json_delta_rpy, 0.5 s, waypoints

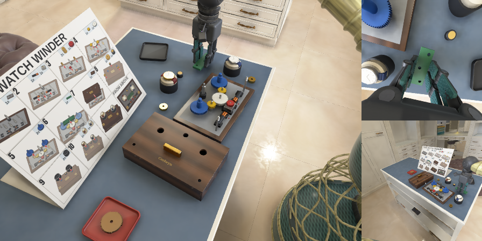R 702 -301 40, 0 1 -100, 87 -50 0, 29. Base. Camera 768 517 653, 0 -65 -76, -100 -4 3

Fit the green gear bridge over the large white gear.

{"arm": {"position": {"x": -19.4, "y": 87.7, "z": 68.7}, "rotation": {"roll": -0.1, "pitch": 0.0, "yaw": 0.0}, "grip": 0.14}}
